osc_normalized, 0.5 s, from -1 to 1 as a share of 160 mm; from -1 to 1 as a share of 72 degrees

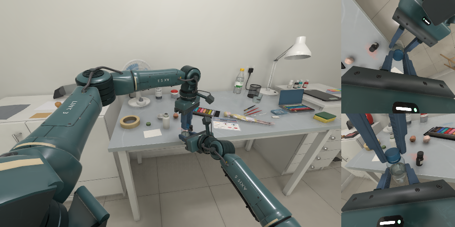R 551 301 63, 39 85 -35, 91 -41 0, 39. L 552 302 123, 0 0 -100, -100 8 0, 26. Camera 102 54 456, 70 52 -48, 59 -80 0

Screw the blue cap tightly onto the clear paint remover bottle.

[0.000, 0.000, 0.000, 0.000, 0.000, 0.000, 0.48, -0.002, -0.002, -0.003, -0.002, 0.003, -0.596, 0.71]
